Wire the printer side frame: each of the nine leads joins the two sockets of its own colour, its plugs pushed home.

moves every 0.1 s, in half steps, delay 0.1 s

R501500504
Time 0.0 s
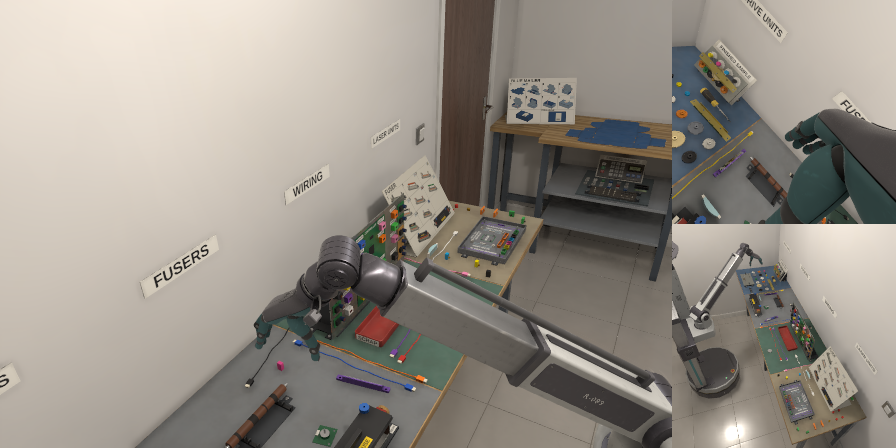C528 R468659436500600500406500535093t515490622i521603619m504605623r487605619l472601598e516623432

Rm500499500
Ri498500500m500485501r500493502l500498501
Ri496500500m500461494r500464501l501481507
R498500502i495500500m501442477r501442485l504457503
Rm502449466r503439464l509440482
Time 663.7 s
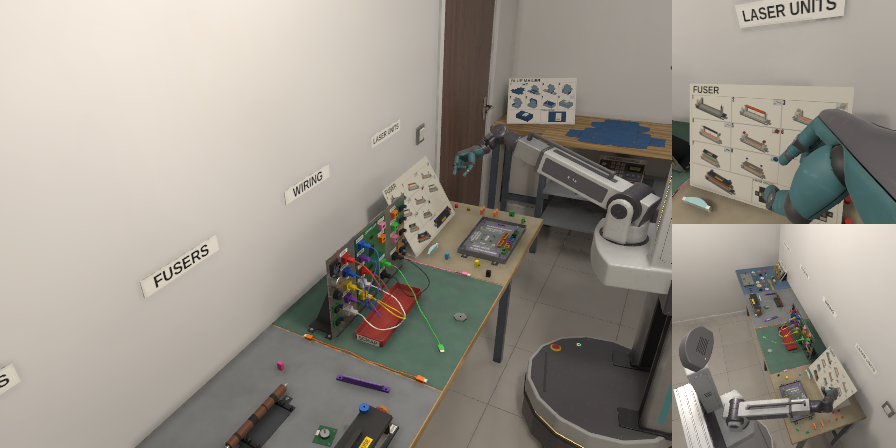C528 R618712756463572441415500553011t515526622i515569623m506536586r491532578l482532570e676685752

B501467500
B501472500
B501477500
B501483500
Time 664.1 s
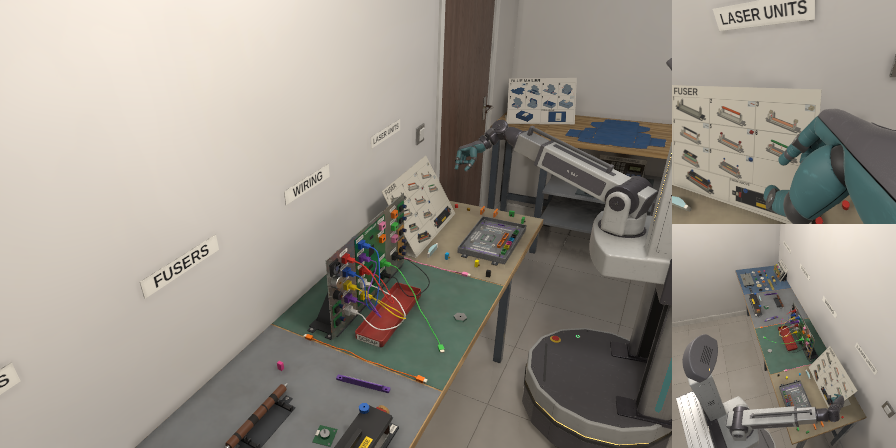C528 R622712769463572441415500553011t515526622i515569623m506536586r491532578l482532570e681685766

B500490500
hold
hold
hold
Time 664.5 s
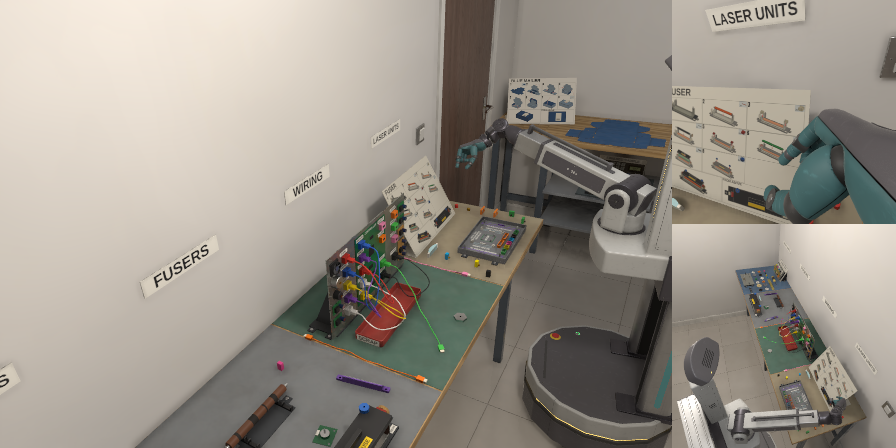C528 R624712772463572441415500553011t515526622i515569623m506536586r491532578l482532570e683685771

hold
hold
R494506487500494500500
R488514468500488500500
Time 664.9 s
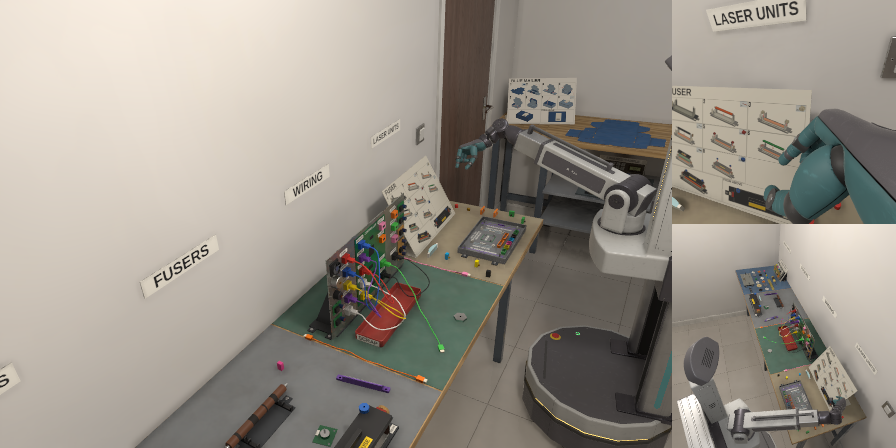C528 R623713771464572440414500552011t515526622i515569623m506536586r491532578l482532570e682685770

R483520448500482500500
R478526437502476500500
R472530426502472500500
R471532418502468500500
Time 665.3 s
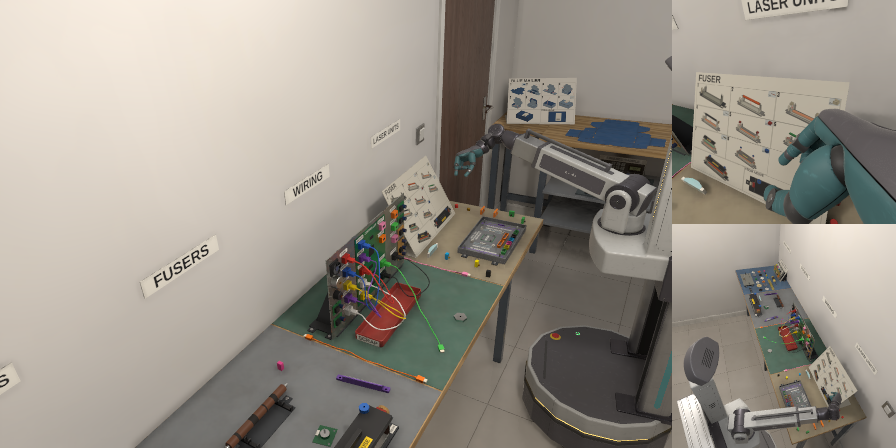C528 R620717760473573437408500539011t515526622i515569623m506536586r491532578l482532570e678688766

R470534414500466500500
R470534414500466500500
R470534414502466502500
R470534414502464502500
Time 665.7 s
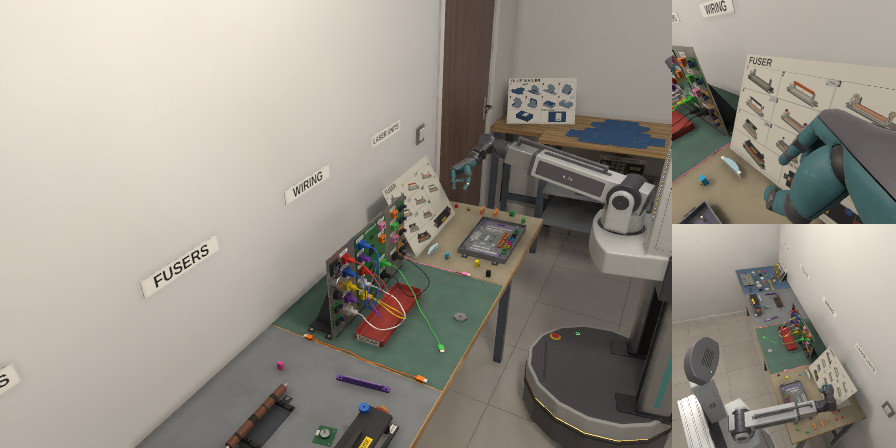C528 R613726738491574433401499512011t515526622i515569623m506536586r491532578l482532570e665695756

R470534414500464500500
R470534414500464500500
R470534414502464500500
R470534414502464500500
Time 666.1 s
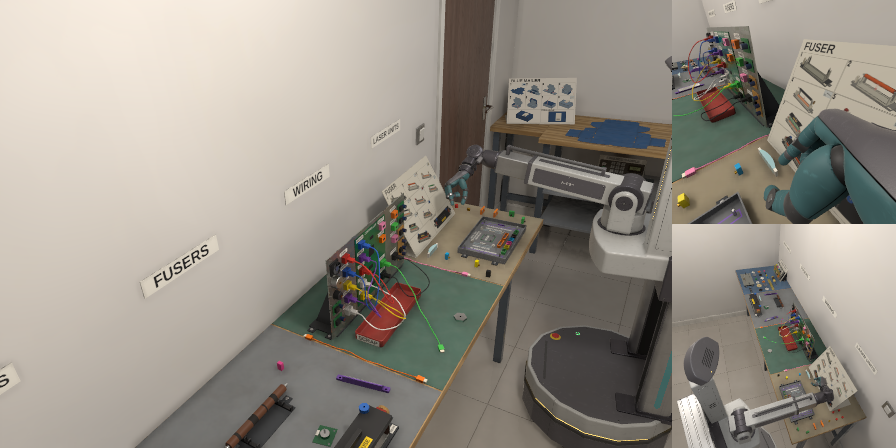C528 R609732721507574433401499488011t515526622i515569623m506536586r491532578l482532570e655700749

R470534412502466500500
R470534412500466502500
R470534414500464502500
R470532414502466500500
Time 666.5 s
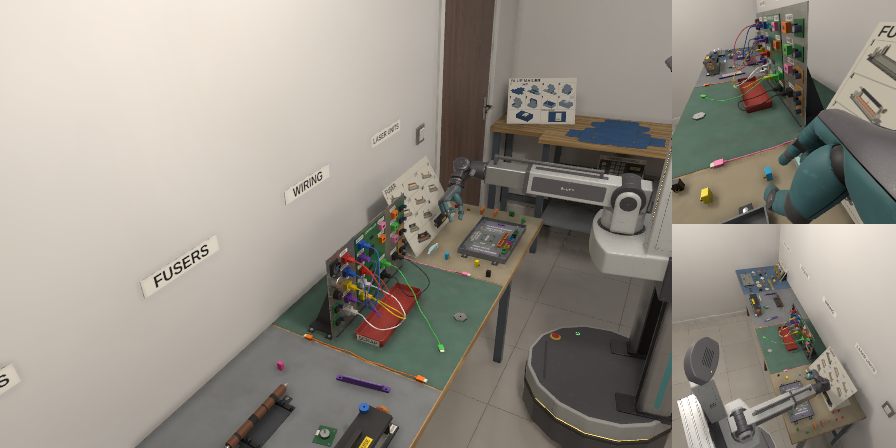C528 R603740702524575439407499462011t515526622i515569623m506536586r491532578l482532570e640705737

R470532414502466500500
R472534414502466500500
R472534414500468502500
R473532416500470502500
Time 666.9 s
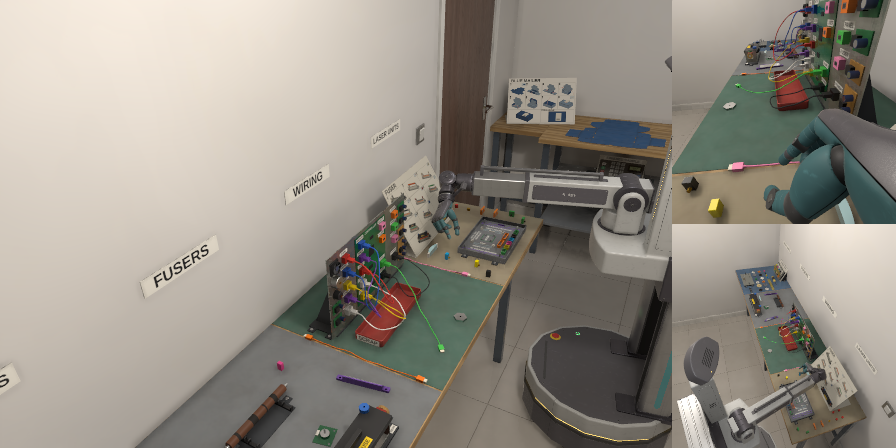C528 R597748680541576450422500437011t515526622i515569623m506536586r491532578l482532570e620712720

R477528427500474500500
R481522440500478500500
R486516456500484500500
R490512469500490500500
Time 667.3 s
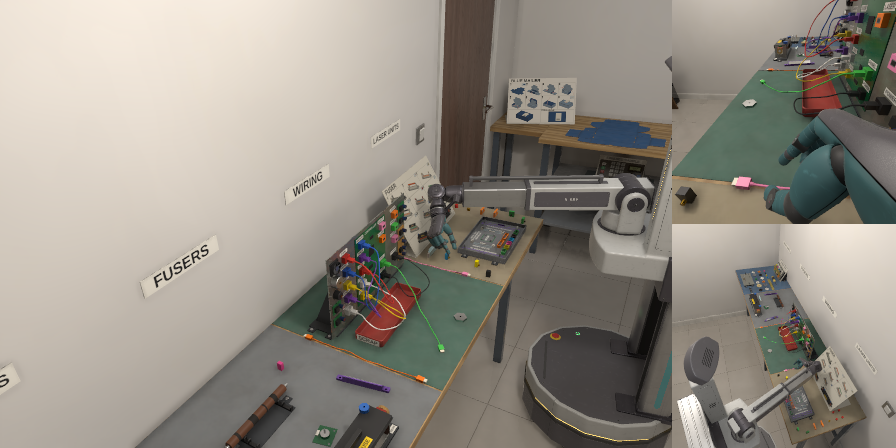C528 R593753668548576457434500425011t515526622i515569623m506536586r491532578l482532570e611716709

R495506485500494500500
hold
hold
hold
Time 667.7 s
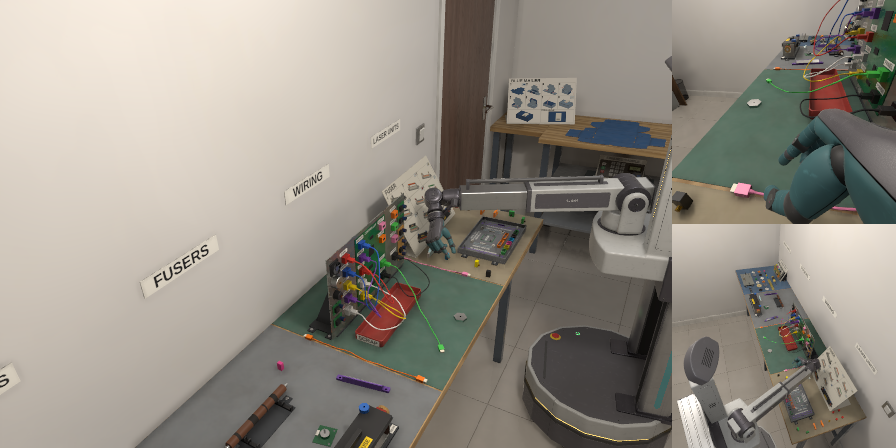C528 R592754665550576459436500423011t515526622i515569623m506536586r491532578l482532570e607717705

hold
hold
R499498504
hold
R501498504
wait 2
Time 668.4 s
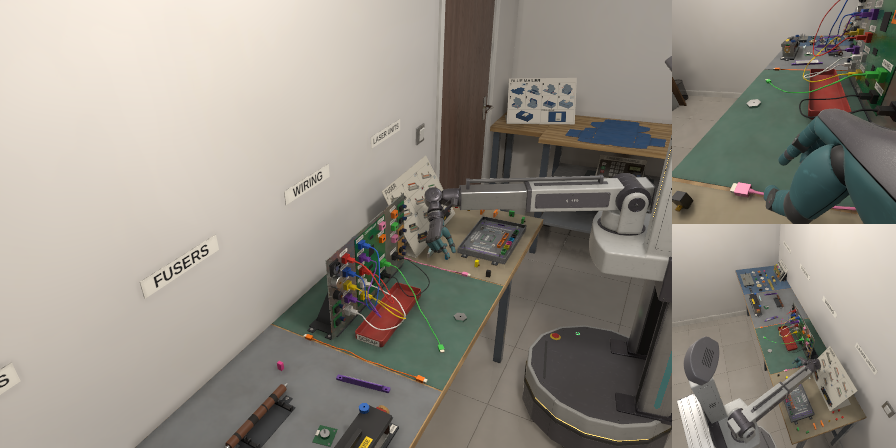C528 R592754665550576459436500423011t515526622i515569623m506536586r491532578l482532570e607717706

R507508495
R516516489500498500500
R527522481500494500500
R532528476500492500500
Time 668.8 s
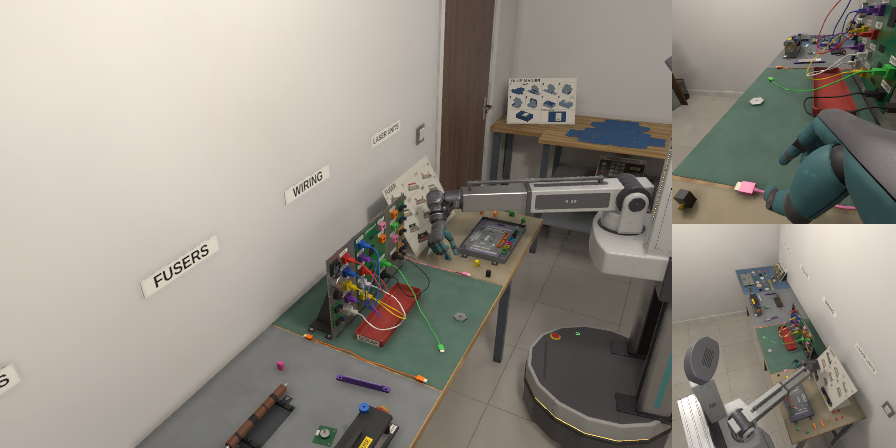C528 R594756663550576460437500422011t515526622i515569623m506536586r491532578l482532570e609719704

R534532476500494500500
R532534476500494500500
R525534481
R516534489500496500500
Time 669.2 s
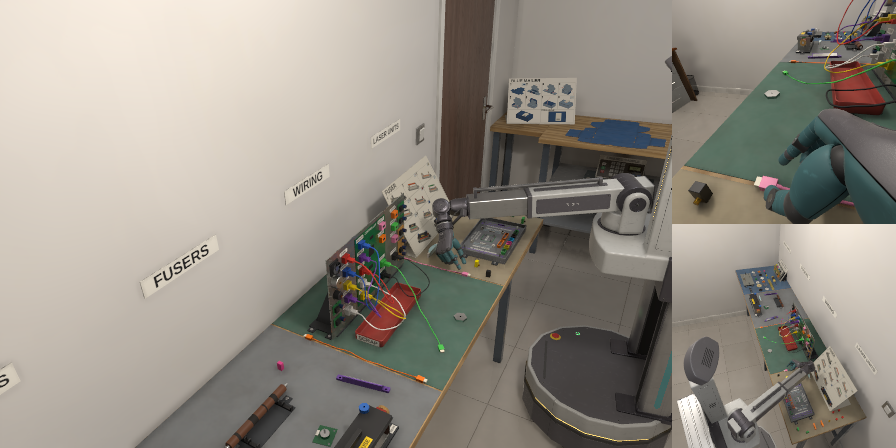C528 R602763657552577462441500419011t515526622i515569623m506536586r491532578l482532570e614724699

R508532497
R502528502
R500520502
R500510502
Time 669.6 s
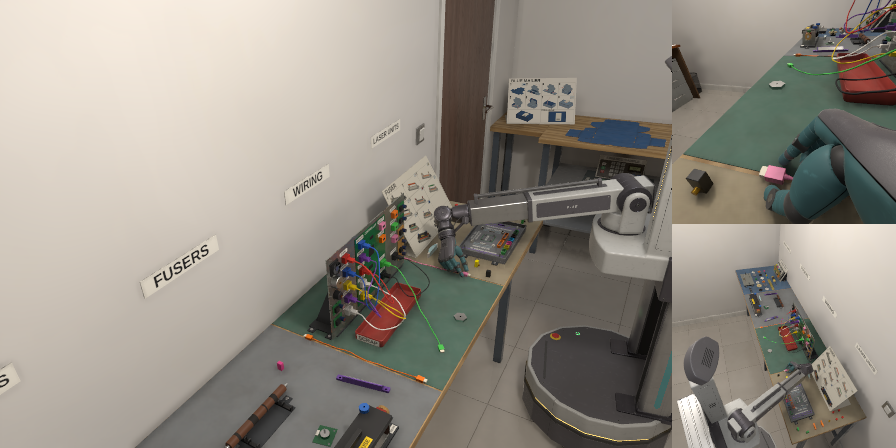C528 R603770656553576463442500418011t516527622i515569623m506536586r491532578l482532570e615730697

R500508502
hold
R500506500t497499500
hold
Ri499499500
R502508498t496500500
R503508493500498500500t497501500i500497499
Rt498504500i501494499
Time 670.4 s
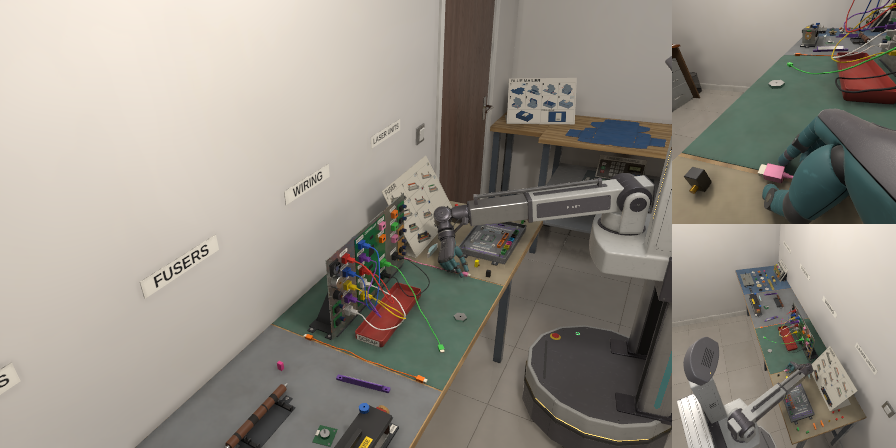C528 R603770656553576463442500418011t517526622i515568623m506536586r491532578l482532570e615731697

R503510495i501495499
Ri500500501
hold
Ri499501500
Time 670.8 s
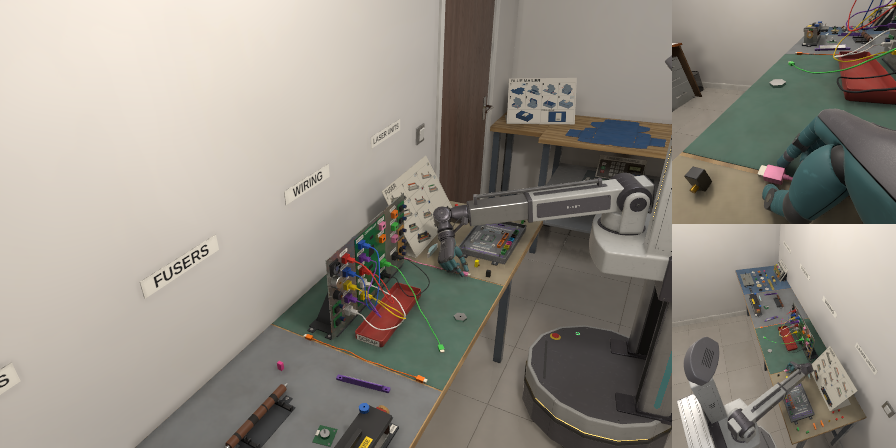C528 R603770656554577464443501418009t517526622i516564622m506536586r491532578l482532570e614731697

Rt498504500i500499500
Rt498504500
Rt498504500
Rt497504500i500498500
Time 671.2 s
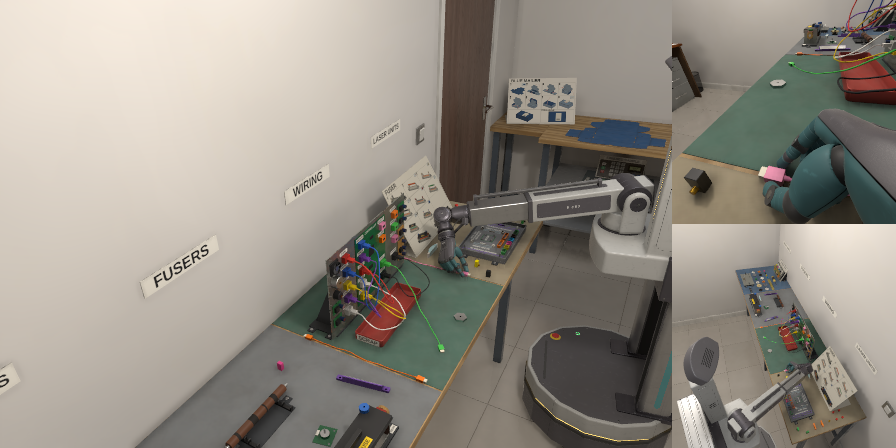C528 R603771655553577464443501418004t518530622i516562622m506536586r491532578l482532570e615731696

Rt497504500i500496499
Rt497504500i501495499
Rt497505500i501496499
Rt497500500i500503501
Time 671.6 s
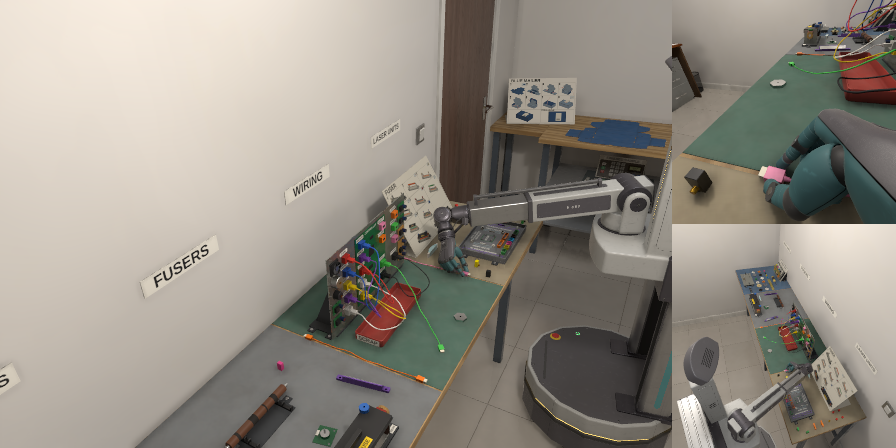C528 R603771656553576464443501418001t518532622i516560622m506536586r491532578l482532570e615731696

Rt497506498i500497500m501499499r500499498l501500499
Rt498512495i501490497m501498496r500499496l501499496
Rt499515494i502486496l502499496
Rm500498496r500499496l502499496
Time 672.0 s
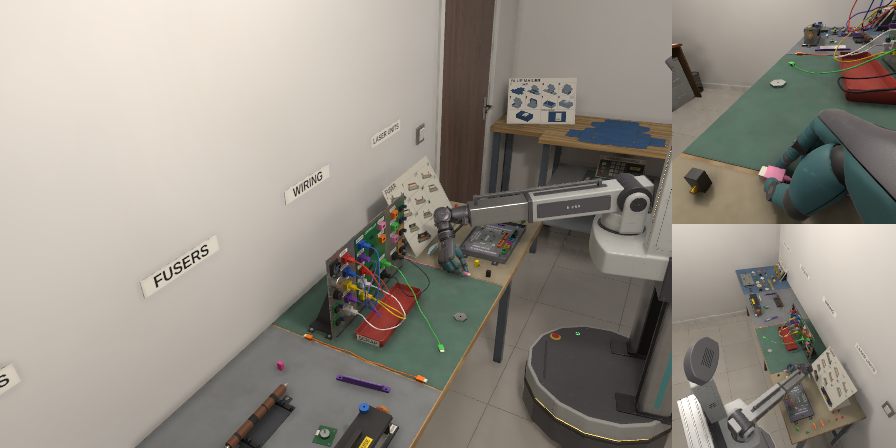C528 R603771655553576464443500418000t518534621i516560622m507535583r492531575l483531567e615731696

R502504502t499515495i502486496m500498496r500499496l502500496
R500490502m500498496r500499496l501499496
R499474504m500499496r500499496l501499496
R495454507500502500500t500511496i502487496m500499496r500499496l500499496
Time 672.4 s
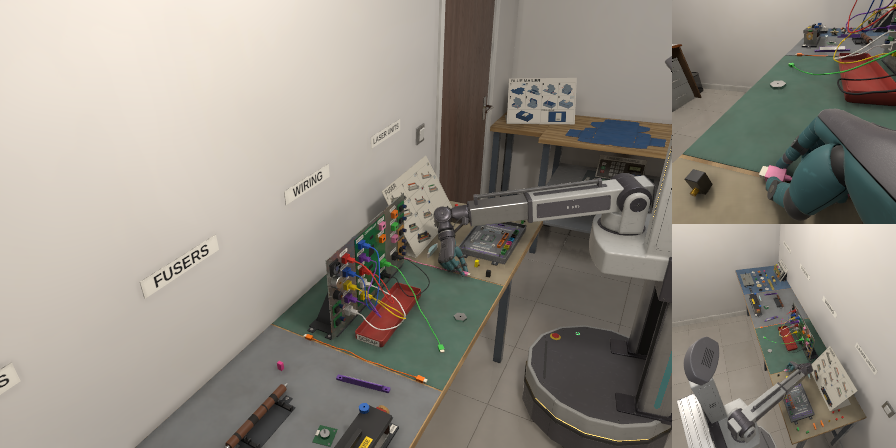C528 R603769655553577464443500418000t517535621i516560622m507533579r492530572l484531563e615731696

R493442507500504500500t500506498i501492498m500499496r500499496
R491432508500504500500t500504499i501494499m500499496r500499496l500501498
R490428510498506500500t500505499m500500497r500500496
R487420508498508500500
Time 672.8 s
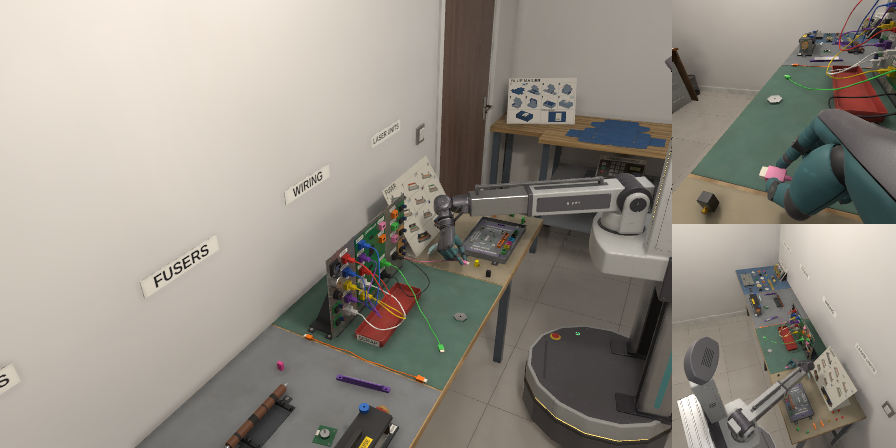C528 R601754657551577462440500420000t517533622i516560622m507532574r492528567l483531558e615717698

R487414508500508500500m500501498
R487412506500508500500t501508498r500500497
R487412506498508500500t501510497i501493498m500500498
R487414506498510498500t501512496i501491498r500500497
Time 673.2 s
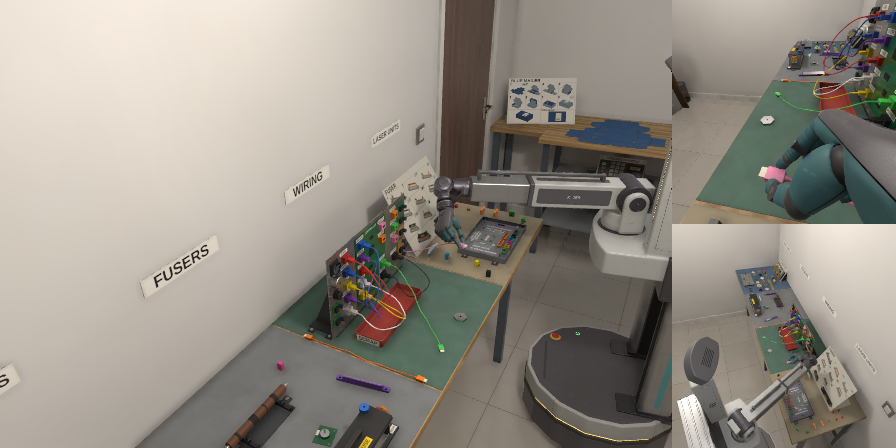C528 R598735658549577459435500424000t517533622i516560622m507532572r492529566l483531558e615701699

R487416504500510498500t502512496i502488497l501500500
R486416502500510500500t502513495i502486496m500500499
R486418502498512500500t502515494i503485495
R486420502498514500500t501515494i502485496m500500499
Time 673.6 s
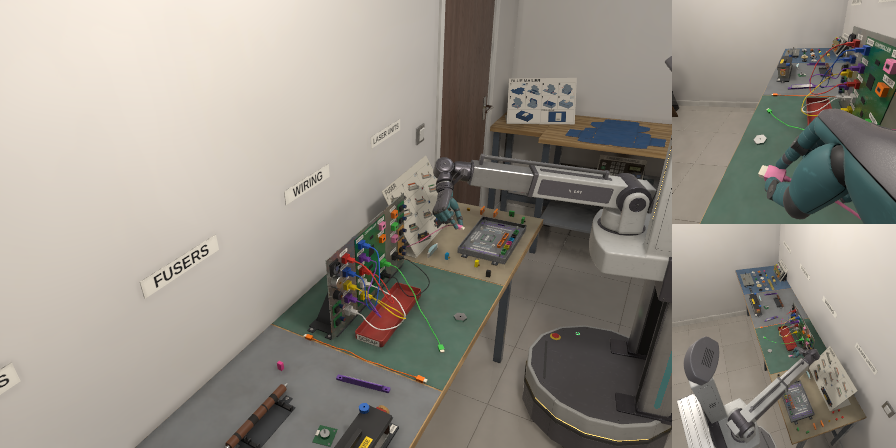C528 R595717658545577455429500429000t518534622i516560622m507532571r492529565l484531557e615685700

R486422502500514500500r499500498
R484424501500514500500
R484424499498514498500
R486428499498514498500
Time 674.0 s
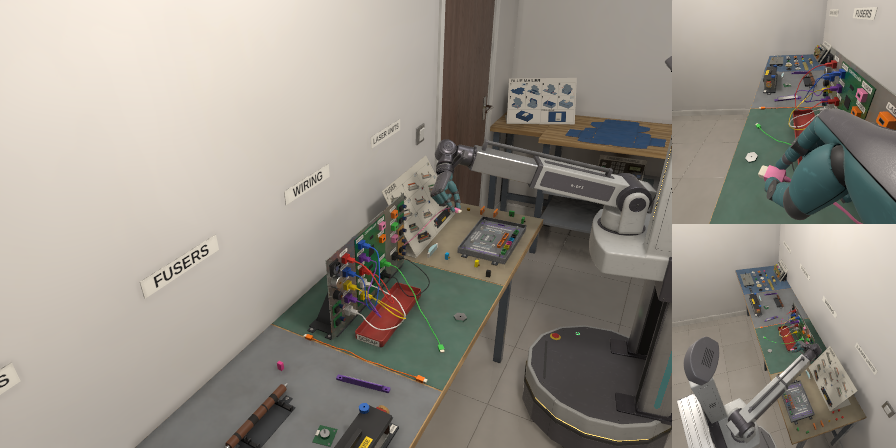C528 R592702658541577451423500436000t518534622i516559622m507532570r492529565l483531557e615674700

R486432499498514500500
R488438500500512500500t501513495i502489497l500501500
R490446502500510500500t501508497i501495498
R490456502498508500500t500507498i500496499l500500501
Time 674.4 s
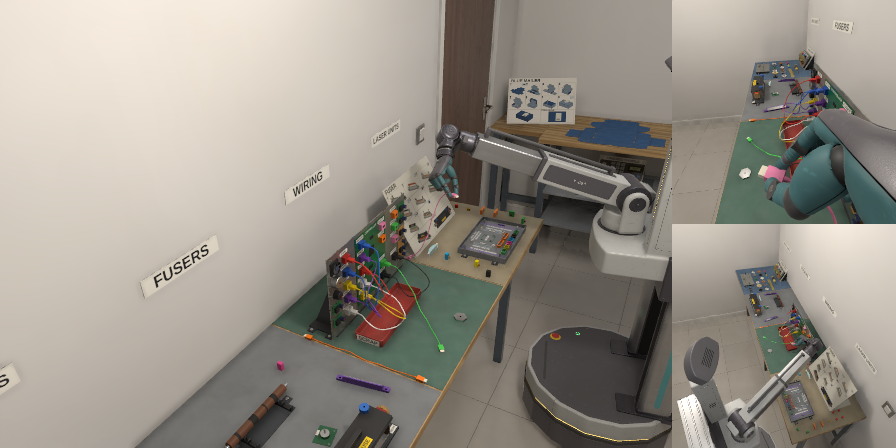C528 R589688657536577447417501444000t518533622i516559622m507532570r492529565l483531556e616661699

R492464503498506500500m500500501r500501499l501500502
R494470503500506500500t500507498m500500502
R496474503l501500502
R496474503500504500500
